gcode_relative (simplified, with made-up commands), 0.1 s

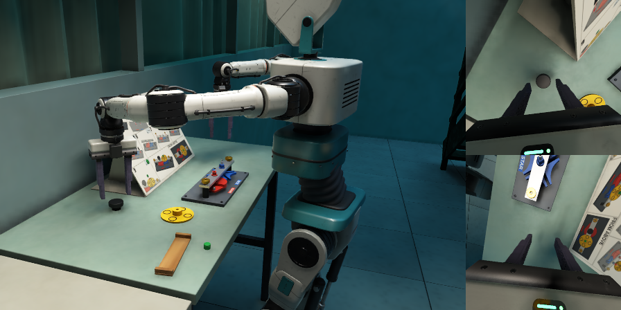R 458 -110 127, 0 1 -100, 91 41 1, 60. L 491 420 57, 0 1 -100, -49 -87 -1, 66. Base. Camera -357 1173 541, 48 -82 -31, -86 -51 3

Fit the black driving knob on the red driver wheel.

T2 G91 G1 X0.5 Y0.4 Z-8.3
